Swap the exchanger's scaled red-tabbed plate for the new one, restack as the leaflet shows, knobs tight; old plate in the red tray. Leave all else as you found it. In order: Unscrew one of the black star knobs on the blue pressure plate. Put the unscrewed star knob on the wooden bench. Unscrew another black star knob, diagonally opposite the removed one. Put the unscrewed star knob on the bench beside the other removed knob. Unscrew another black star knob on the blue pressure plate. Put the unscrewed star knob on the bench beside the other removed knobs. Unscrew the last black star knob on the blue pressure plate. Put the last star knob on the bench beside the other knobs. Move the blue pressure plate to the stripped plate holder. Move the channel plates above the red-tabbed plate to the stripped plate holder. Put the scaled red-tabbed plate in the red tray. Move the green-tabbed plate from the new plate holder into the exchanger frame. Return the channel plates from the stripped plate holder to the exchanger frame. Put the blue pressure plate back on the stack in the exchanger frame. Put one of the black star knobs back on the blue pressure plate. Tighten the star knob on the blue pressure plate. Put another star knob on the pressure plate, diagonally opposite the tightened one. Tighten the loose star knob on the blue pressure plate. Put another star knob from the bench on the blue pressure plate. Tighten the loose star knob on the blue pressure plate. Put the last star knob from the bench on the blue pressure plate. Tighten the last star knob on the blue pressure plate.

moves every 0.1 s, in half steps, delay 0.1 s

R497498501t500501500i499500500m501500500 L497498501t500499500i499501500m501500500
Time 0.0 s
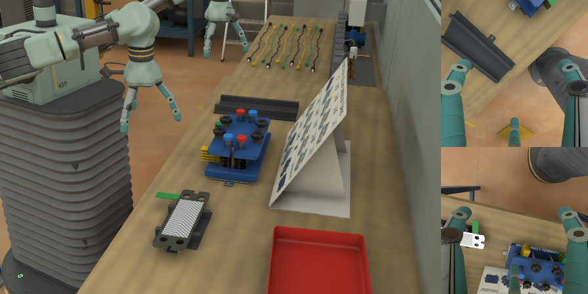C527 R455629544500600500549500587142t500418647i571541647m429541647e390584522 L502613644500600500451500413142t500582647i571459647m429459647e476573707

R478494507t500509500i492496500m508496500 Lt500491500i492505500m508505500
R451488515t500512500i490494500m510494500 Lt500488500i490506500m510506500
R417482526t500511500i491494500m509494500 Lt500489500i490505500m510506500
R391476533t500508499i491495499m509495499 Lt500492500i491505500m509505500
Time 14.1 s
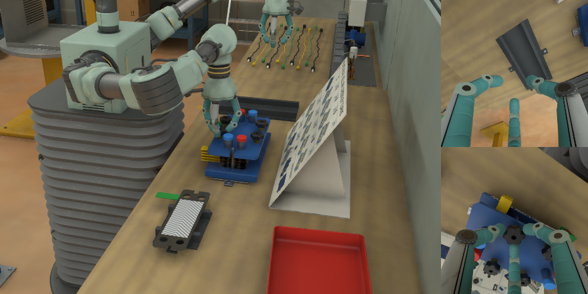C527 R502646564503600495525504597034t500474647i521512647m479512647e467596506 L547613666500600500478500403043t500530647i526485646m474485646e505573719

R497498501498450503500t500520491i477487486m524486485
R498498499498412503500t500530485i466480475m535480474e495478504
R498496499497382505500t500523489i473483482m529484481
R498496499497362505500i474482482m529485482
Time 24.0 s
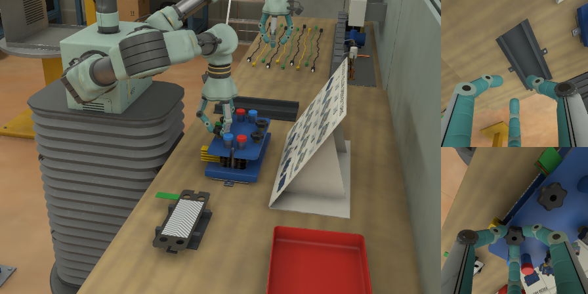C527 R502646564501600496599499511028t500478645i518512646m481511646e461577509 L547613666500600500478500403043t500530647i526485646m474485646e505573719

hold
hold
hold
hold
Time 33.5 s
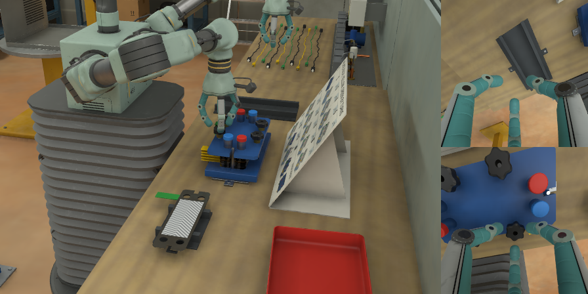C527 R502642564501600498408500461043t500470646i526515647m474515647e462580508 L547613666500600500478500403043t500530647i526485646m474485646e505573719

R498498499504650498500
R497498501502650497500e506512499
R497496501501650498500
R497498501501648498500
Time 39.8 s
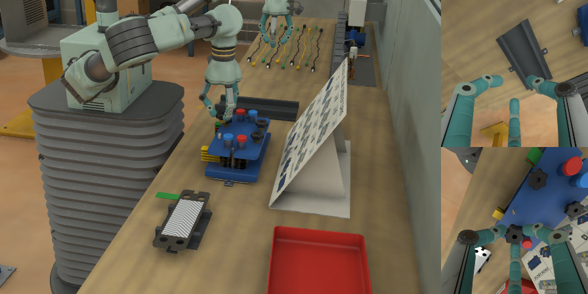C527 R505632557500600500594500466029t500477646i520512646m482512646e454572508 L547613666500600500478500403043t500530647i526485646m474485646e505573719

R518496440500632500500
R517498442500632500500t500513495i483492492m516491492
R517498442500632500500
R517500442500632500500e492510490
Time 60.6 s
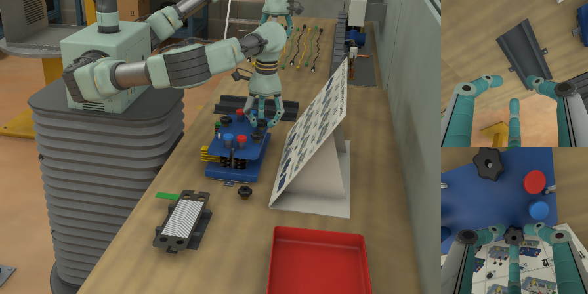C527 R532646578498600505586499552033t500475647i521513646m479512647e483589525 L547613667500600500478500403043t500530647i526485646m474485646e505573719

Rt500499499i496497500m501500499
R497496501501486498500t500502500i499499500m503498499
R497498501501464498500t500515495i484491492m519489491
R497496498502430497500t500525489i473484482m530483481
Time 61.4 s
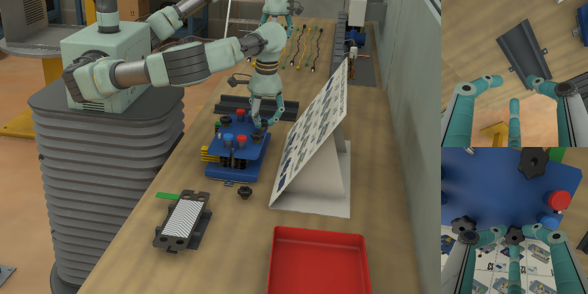C527 R532646577497600505532496595028t500478646i519511646m481511646e482587526 L547613666500600500478500403043t500530647i526485646m474485646e505573719

R497496501504350491500
R497496501503350492500t500527485i468481476m535480474
R497496501503352492500t500530482i465479472m538478470
R497496501504352493500t500531481i463478470m539478468
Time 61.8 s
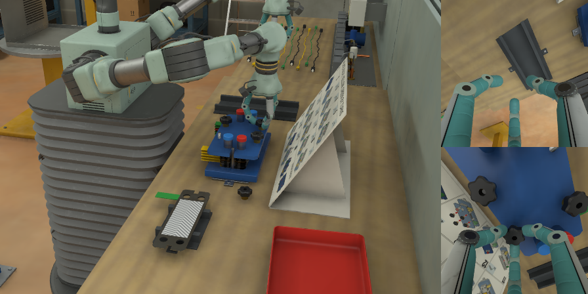C527 R532646577498600504451495587028t500478646i518511646m481511646e482585526 L547613666500600500478500403043t500530647i526485646m474485646e505573719

R499496502504352493500t500529484i467480475m536479472
R499494502506352492500t500531481i464478470m539478467
R497494501506352492500
R497494501506350492500
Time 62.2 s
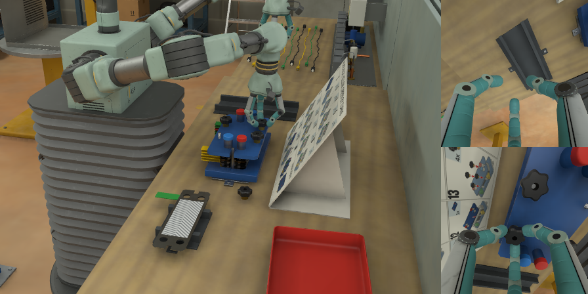C527 R532646577498600505403497522027t500479646i518511645m481512646e482584527 L547613666500600500478500403043t500530647i526485646m474485646e505573719

R497494501503350492500i464478471
R497494501503350492500
R497494501504352493500
R497494501504352493500
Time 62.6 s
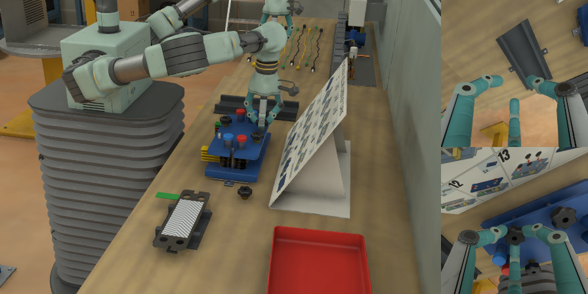C527 R532646577498600504418500442027t500478646i518511645m481511646e481583527 L547613666500600500478500403043t500530647i526485646m474485646e505573719

R497494501504352493500i465479472
R497494501506352492500
R497494501506352492500
R497494501504350493500
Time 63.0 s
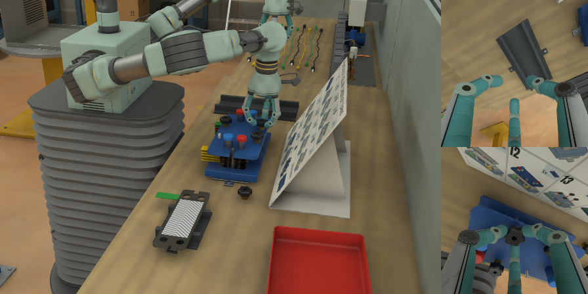C527 R532646577498600504488504401027t500478646i518511645m481511646e481582527 L547613666500600500478500403043t500530647i526485646m474485646e505573719

R497494501504350493500
R497494501504350493500
R497494501504352493500
R497494501503376495500
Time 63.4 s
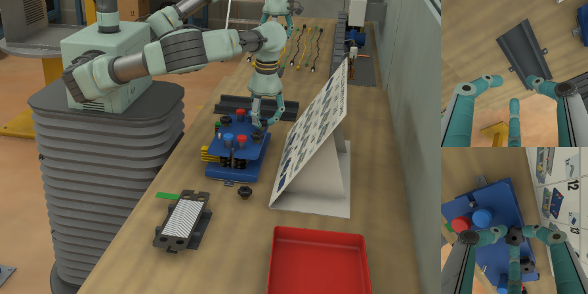C527 R532646577498600504566505425027t500478646i518511645m481511646e481581528 L547613666500600500478500403043t500530647i526485646m474485646e505573719

R497494501502420497500
hold
Rt500527485i470482479m535482475
Rt500525487i473483482m532483478
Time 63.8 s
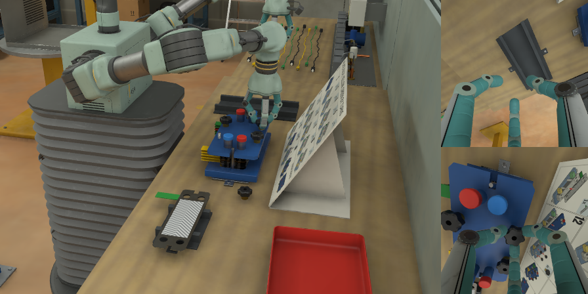C527 R532646578498600504588504452028t500478646i518511645m481511646e481581528 L547613666500600500478500403043t500530647i526485646m474485646e505573719

Rt500523488i474484484m531484480
Rt500518491i480488489m524487486
R497490501t500507498i492496497m509495497
R497486501502504501500t500499500i500501500m499500500
R497480501501524503500t500498500i501501500m498501500
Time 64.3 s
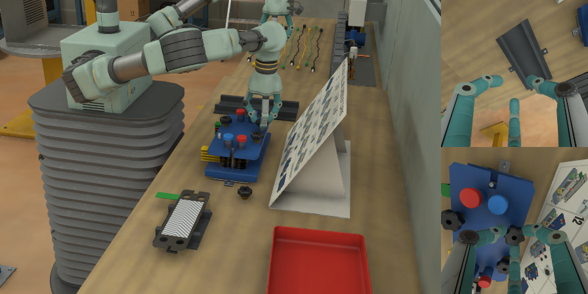C527 R532646577498600504588504452030t500477647i519511646m480512647e481581528 L547613666500600500478500403043t500530647i526485646m474485646e505573719

R497478501501550503500t500497499i502501499m498501499
R497484501499588504500t500497499i503502499m498501499
R497492501498618506500t500496500i505502500m495503499
R497498498497638508500m496502500
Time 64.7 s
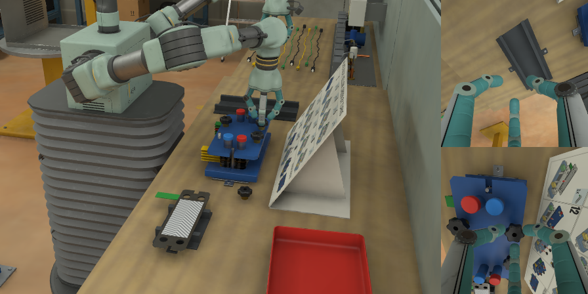C527 R532643578498600505569505428036t500473646i522513645m478513646e480580528 L547613667500600500478500403043t500530647i526485646m474485646e505573719

R497498498497646508500t500498501i503501501
R497498498496648507500i502501501
R496498499496648507500t500499500
R497498501496648507500
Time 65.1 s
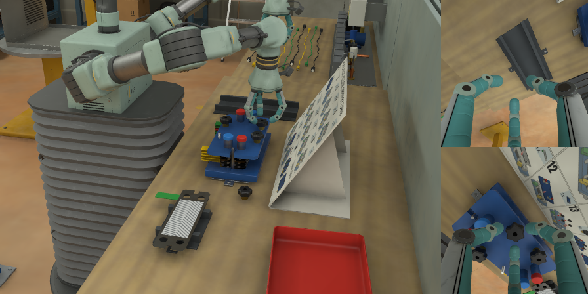C527 R532643578498600505495505400043t500471647i525515646m474515646e480580528 L547613667500600500478500403043t500530647i526485646m474485646e505573719

R497498501497648508500
R498498499497648508500
R498498499497648508500
R497498498497648508500
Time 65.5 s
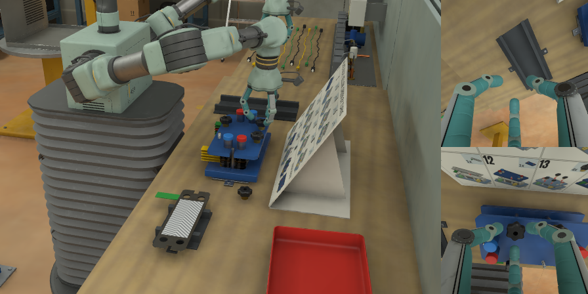C527 R532643578498600505429502429043t500470646i525515647m474515646e481581528 L547613667500600500478500403043t500530647i526485646m474485646e505573719

R496498499497648508500e503502502
R496498499496650507500
R498498499496650507500
R497498501496648507500
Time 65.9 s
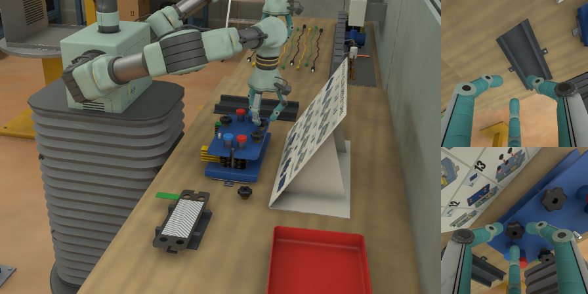C527 R532643578498600505401497515043t500470646i525515647m474515646e481581527 L547613666500600500478500403043t500530647i526485646m474485646e505573720

R498498499497648508500
R498498499497648508500
R498498499497650508500
R497498501497648508500
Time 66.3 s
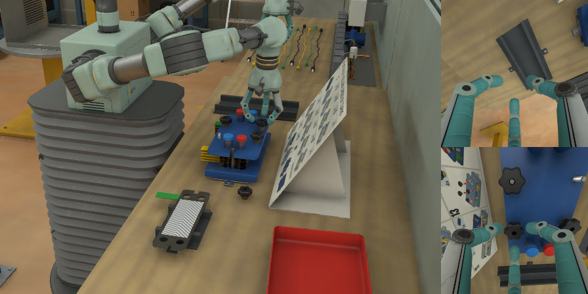C527 R532643578497600505437495577043t500470646i525515647m474515646e481582527 L547613667500600500478500403043t500530647i526485646m474485646e505573720

R496498499496648507500
R496500499496648507500
R497504498496648507500
R498510499498648506500
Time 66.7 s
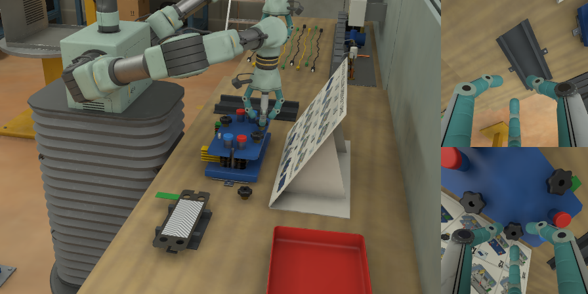C527 R532643578498600505526496597043t500470646i525515647m474515646e482584527 L547613667500600500478500403043t500530647i526485646m474485646e505573720

R498514499498642506500
R498512499499604504500
hold
hold
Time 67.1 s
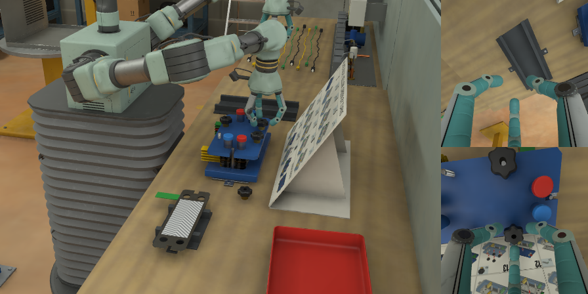C527 R532645578498600505583499555043t500470646i525515647m474515646e482587526 L547613666500600500478500403043t500530647i526485646m474485646e505573720

R497498501500504500500
hold
hold
R496498499t500504500i496497500m504498500
hold
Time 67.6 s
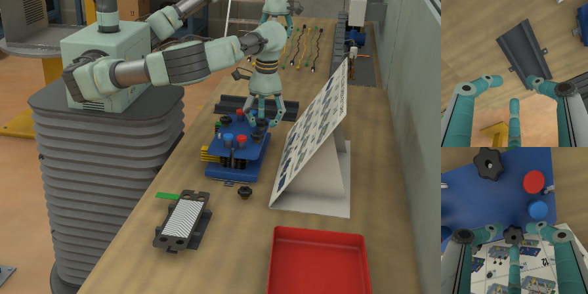C527 R532646578498600505586499552043t500470646i525515647m474515646e482587526 L547613667500600500478500403043t500530647i526485646m474485646e505573720

R496498499t500504500i495497500m504498500
Rt500504500i495498500m504497500
Rt500504500i495498500m504497500
R497498501498496499500t500502500i495498500m500499500
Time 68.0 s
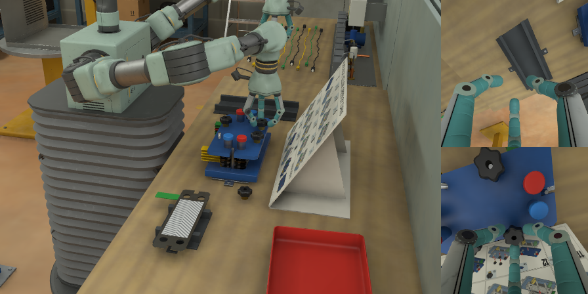C527 R532646578498600505586499552033t500475647i520512647m478513647e482587526 L547613667500600500478500403043t500530647i526485646m474485646e505573720

R497498501498476499500t500506498i492495497m508495497
R497500501499450497500t500518491i477487486m524487486
R498498499502412497500t500524487i471483479m531483480
R498498499503382495500t500523488i473483481m530484481
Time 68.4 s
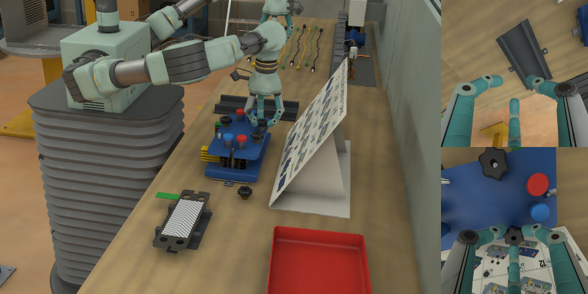C527 R532646578498600504577499564029t500477646i517511646m479511646e482587526 L547613667500600500478500403043t500530647i526485646m474485646e505573719

R498496499504362493500
R498496499503354492500
R498496499503352492500t500525487i470482478m532483478
R500496500503352492500t500528484i467480473m535481474
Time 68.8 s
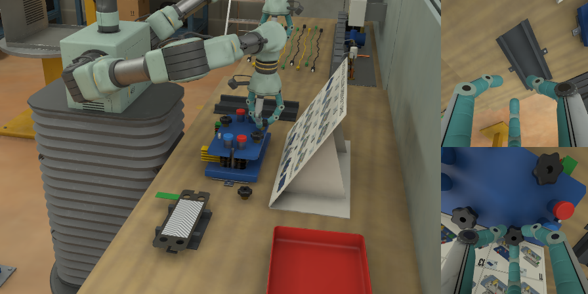C527 R532646578498600505512496599028t500478646i518511646m480511646e482585526 L547613666500600500478500403043t500530647i526485646m474485646e505573719

R499496502503352492500t500531482i464478470m538479470
R499496502504350493500i464478469
R499496502504350493500t500530482
R499496502504350493500
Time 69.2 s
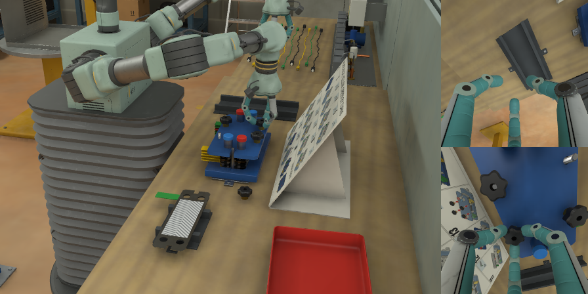C527 R532646577497600504434495575027t500478645i518510646m481511646e482583527 L547613666500600500478500403043t500530647i526485646m474485646e505573719

R498496503506352492500
R498496503506352492500
R498496503504350493500
R498496503504350493500
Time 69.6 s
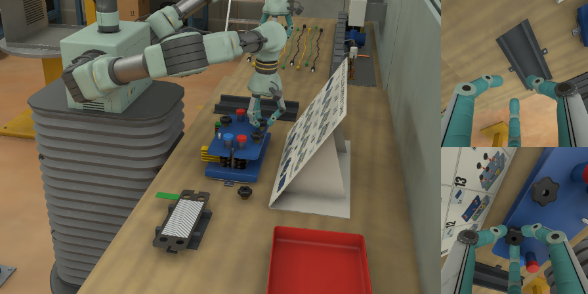C527 R532646577498600504401497512027t500478645i518510646m481512646e481583527 L547613666500600500478500403043t500530647i526485646m474485646e505573719

R498496503504350493500
R497496505504352493500
R495496504504350493500
R495496504504350493500
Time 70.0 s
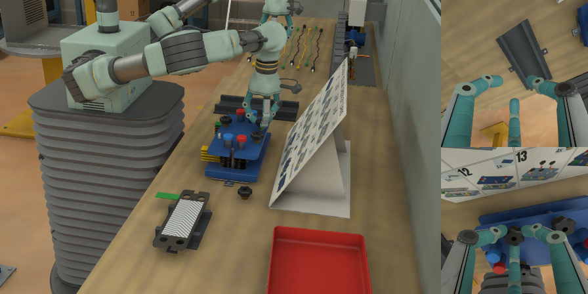C527 R532646577498600504432501427027t500478645i517510645m480511646e481581528 L547613666500600500478500403043t500530647i526485646m474485646e505573720

R495496504504350493500i465478471
R495496504506352494500
R495496504503352495500
R493496503503352495500
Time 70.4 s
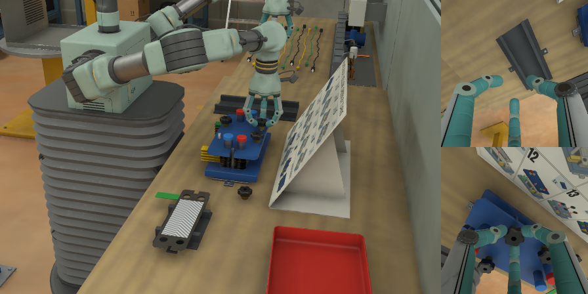C527 R532646577498600504509504400027t500478645i517510645m480511646e481581528 L547613666500600500478500403043t500530647i526485646m474485646e505573720

R494496501503350495500
R494496501505358496500
R494496501504396498500
hold
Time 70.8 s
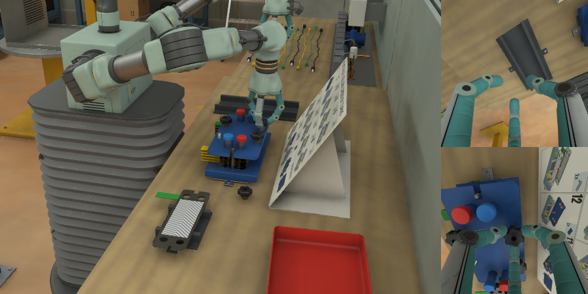C527 R532646578498600504579504439027t500478645i518510645m480511646e481580528 L547613667500600500478500403043t500530647i526485646m474485646e505573720

hold
hold
hold
R496490499t500523487i471483480m530483479
